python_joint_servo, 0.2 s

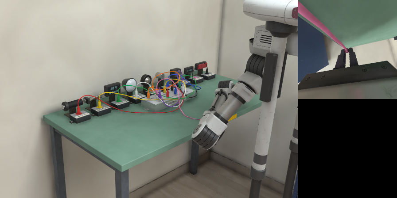R joints -76 45 120 142 -57 -52 -161, 490 -283 44, 8 -86 -50, 100 8 2, 12. Torso joints 666. Base. Camera -478 1283 732, 68 -63 -37, -67 -74 1
arm.servo_j([-1.326, 0.783, 2.098, 2.477, -0.994, -0.905, -2.803])
arm.gripper.move(0.012)
torso.move(0.666)
base.move(0.000, 0.000, 0.000)

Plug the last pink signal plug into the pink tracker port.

arm.servo_j([-1.270, 0.774, 1.976, 2.478, -1.059, -0.857, -2.686])
arm.gripper.move(0.000)
